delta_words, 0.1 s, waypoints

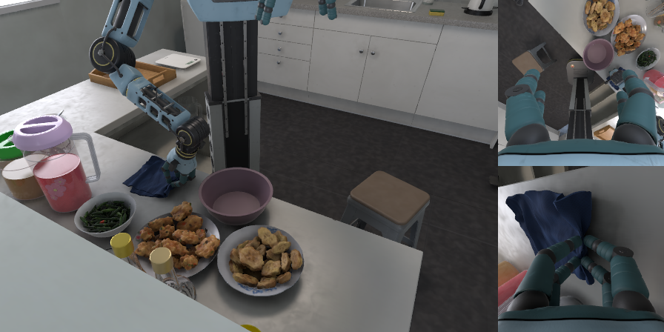R -232 648 805, -37 90 23, 77 44 -47, 0, tips 18 -5 131, 19 11 131, -19 7 132, -19 -8 132. L 87 143 674, 0 100 0, -96 0 -27, 112, tips 19 66 131, 19 -66 131, -19 -66 131, -19 66 131. Camera 678, 0 60 80, 100 1 0

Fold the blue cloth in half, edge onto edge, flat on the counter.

R right 4 up 5 near 3 tipnear 2 ccw 3 tipright 3 open 1t500526482i500460471m500460469r500541469 L down 1 tipaway 0
